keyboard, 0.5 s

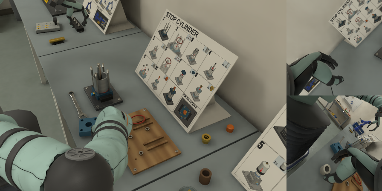R -130 639 530, 0 100 0, -47 0 88, 44, tips 13 11 104, 20 68 105, 5 68 105. L -269 473 1037, 0 100 0, -88 0 -47, 30, tips 13 -18 105, 20 -61 106, 5 -60 105. Camera 687, 0 64 77, 100 0 0

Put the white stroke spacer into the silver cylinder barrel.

R> a1 f22
